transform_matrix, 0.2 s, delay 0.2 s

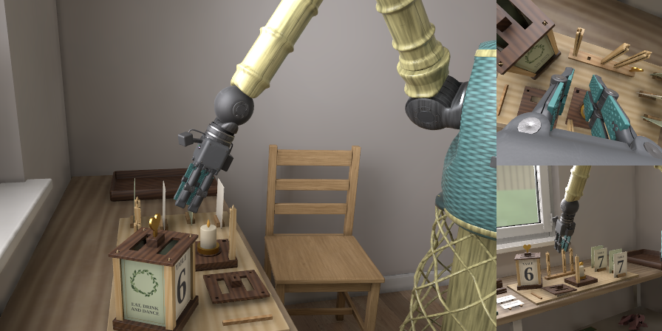R 741 -508 950, 36 -25 -90, -57 -82 0, 28. Base. Camera 1324 176 1275, -73 -63 -26, -66 75 3
matrix: 0.739 -0.569 0.360 0.741 -0.512 -0.822 -0.248 -0.508 0.437 -0.001 -0.899 0.950; gripper: 0.028
base: 0.000 0.000 0.000

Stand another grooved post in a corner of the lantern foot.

matrix: 0.735 -0.571 0.367 0.829 -0.511 -0.821 -0.253 -0.547 0.446 -0.002 -0.895 0.936
